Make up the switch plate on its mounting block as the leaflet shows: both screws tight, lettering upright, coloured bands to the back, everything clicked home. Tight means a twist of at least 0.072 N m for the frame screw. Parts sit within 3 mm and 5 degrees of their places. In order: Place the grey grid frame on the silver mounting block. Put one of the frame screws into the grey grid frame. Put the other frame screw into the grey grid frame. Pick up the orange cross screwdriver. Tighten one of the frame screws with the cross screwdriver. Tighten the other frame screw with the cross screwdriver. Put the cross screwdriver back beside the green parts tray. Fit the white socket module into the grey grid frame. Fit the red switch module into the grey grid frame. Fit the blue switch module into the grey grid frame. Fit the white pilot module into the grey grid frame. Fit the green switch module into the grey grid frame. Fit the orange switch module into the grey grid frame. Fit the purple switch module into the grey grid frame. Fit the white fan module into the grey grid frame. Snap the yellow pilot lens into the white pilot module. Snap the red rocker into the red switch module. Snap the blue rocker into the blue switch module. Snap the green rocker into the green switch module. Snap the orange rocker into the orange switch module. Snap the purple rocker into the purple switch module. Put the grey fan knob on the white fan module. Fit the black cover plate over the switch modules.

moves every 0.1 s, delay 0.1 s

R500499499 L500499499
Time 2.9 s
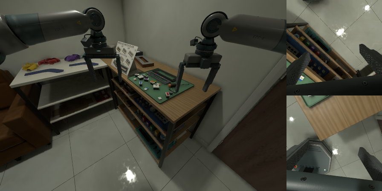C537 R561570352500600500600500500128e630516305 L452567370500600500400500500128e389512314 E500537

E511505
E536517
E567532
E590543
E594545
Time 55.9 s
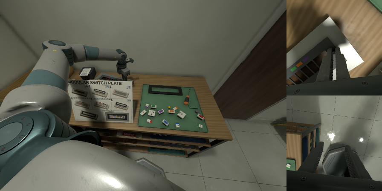C550 R652609252500600500488499401055e657549168 L460654414500600501547501412008e404556358 E527550

L500500499499580500500
L500501499499579500500
L500501499500579500500e501501500
L499501499500579500500
L499501499500580500500
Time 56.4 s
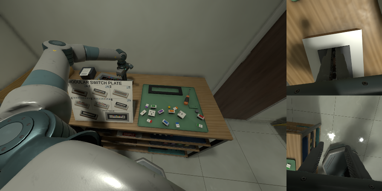C550 R652608252500600500488500401055e657549168 L460654414500600500455500411008e404556358 E527550

L499501499499580500500
L499501499499580500500
L499501499499580500500e503500501
L499501499500580500500
L499501499500574500500
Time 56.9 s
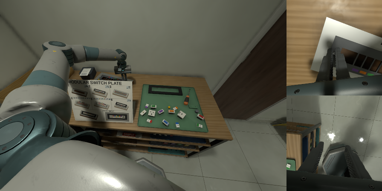C550 R652609252500600500488499401055e657549168 L460654414500600500400500496008e404557358 E527550

L499501499500554500500
hold
hold
hold
hold
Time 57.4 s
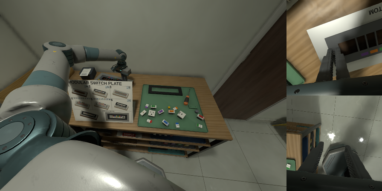C550 R652609252500600500488499401055e657549168 L460654414500600500414500551008e403557358 E527550

hold
L499499499
hold
hold
hold
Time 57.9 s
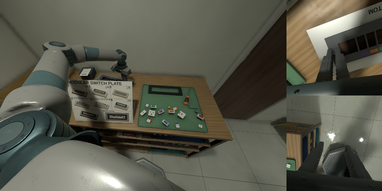C550 R652609252500600499488499401055e656549168 L460654414500600500414500552008e403557358 E527550

R495501508 L499499499500500500511
R490503519500499500500 L499498499
R482507538500494500500 L500489499
R476510554500489500500 L501476499499498499500
R471513566500485500500 L509457493498490496500
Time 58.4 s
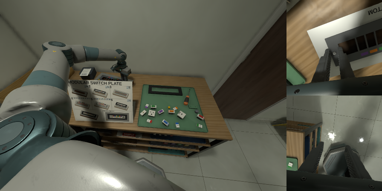C550 R648611261500600499493499400055e660546178 L460652414500600500414500552019e403556358 E527550

R467514572500482500491e514478585 L519443484495481492500
R465514575501480500500 L534438471493472490500
R464514576501479500500 L547440459490467488537
R465515576501479500500 L557448450488464488500e497483498
R465515577501479500500 L563455446486463488500
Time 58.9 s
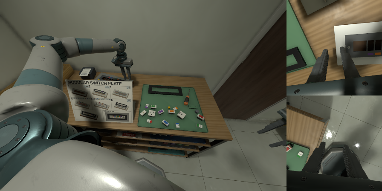C550 R637616287500600498515498401046e663539204 L471633405512599495404513524046e399550355 E527550

R465515577501480500500 L567460443484463489500
R465515578501480500500e482500588 L569464441483464490500
R465515578501479500500e477501585 L570466440481464490500
R465515577501479500500 L570466440480465490500
R466514577502479500500 L570466440478465491500e517493508
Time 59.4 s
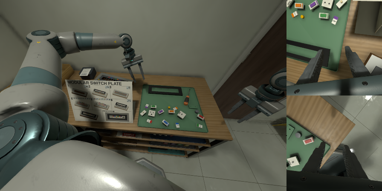C550 R622623320500600498544498410046e656538244 L499617382532593484409526468056e401545356 E527550

R466514577501479500500 L570465440477466492500e523490510
R466514577502479500500 L571465440476467493500
R466515577501479500500 L570465440475468493500
R466516577501479500500 L569466441474469494500
R466517576501479500500 L566467444474471494500e531492511
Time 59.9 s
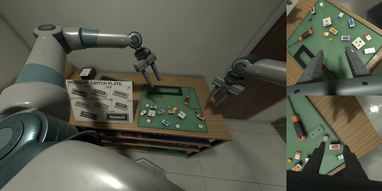C550 R610629346500600498565499424046e644542267 L523605362548585476432518429056e407541359 E527550

R467522575502479500500 L556472452478476495500e531492510
R469528571502480500500 L543478463483483497500e526493508
R473540561502480500500 L527486476489490498500e516495505
R478548550501481499500 L514492487e510499503
R486548533501485499500
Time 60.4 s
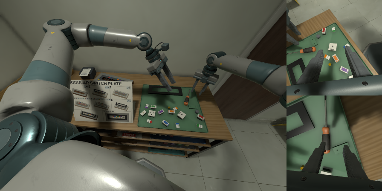C550 R597642376499600498585500447046e617555295 L542596346559575470455500411056e418537362 E527550

R493541518501490499500
R499527506
hold
hold
hold
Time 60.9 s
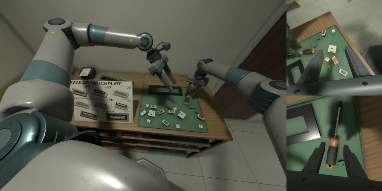C550 R595652380500600499589499454046e609563299 L543596346559575470455500411056e418537362 E527550

R501499498501500500500
hold
R501499498
hold
hold
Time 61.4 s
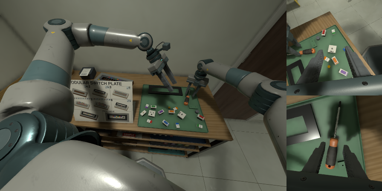C550 R595653380500600500589499454046e609563299 L542596346559575470455500411056e418538362 E527550

hold
R501499498 L501499498
hold
L502499497
hold
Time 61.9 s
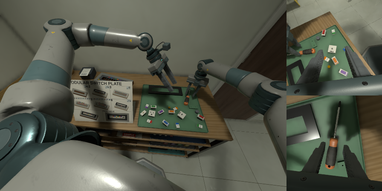C550 R596653380500600500589499454046e610563299 L543596346559575470455500411056e418538362 E527550

hold
hold
hold
R499506498
R498513498
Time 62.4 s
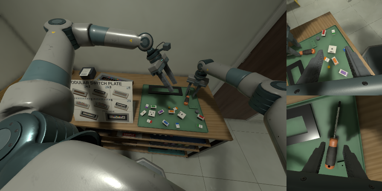C550 R596653380500600500589499454046e610563299 L543596345559575470455500411056e418537362 E527550

R498521497
R498525498
R499526498
R500524498
R500518498
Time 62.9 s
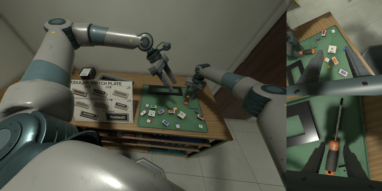C550 R595661380500600499589499454046e607568299 L543596345559575470455500411056e418537362 E527550

R500512498
hold
hold
hold
R500499498501500501460
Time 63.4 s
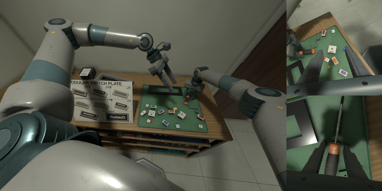C550 R595666380500600500589499454046e606571300 L543596345559575470455500411056e418537362 E527550

R500499498500500501460
R500498498500500500463
R500498498500500500500
hold
hold
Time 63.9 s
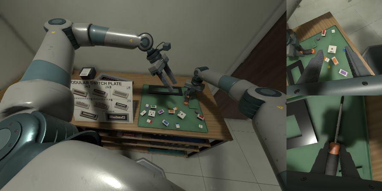C550 R595666380500600500589500455026e606571299 L543596345559575470455500411056e418537362 E527550

hold
hold
hold
hold
R500498498
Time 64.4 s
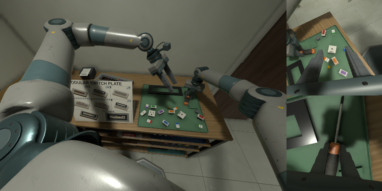C550 R595666380500600500589500454026e606571299 L543596345559575470455500411056e418537362 E527550

hold
hold
R500487498 L500499499
R500473498501501501500
R498450498502510505500
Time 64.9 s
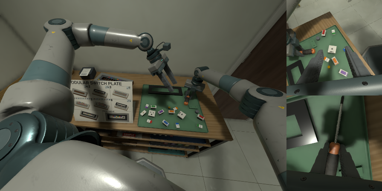C550 R595664380500600500589500454026e606571299 L543596345559575470455500411056e418537362 E527550

R494433494504521510500
R485424485505536518500
R474423472504547524500e563463456 L501499499
R462431458502553530500
R453440447498555534500
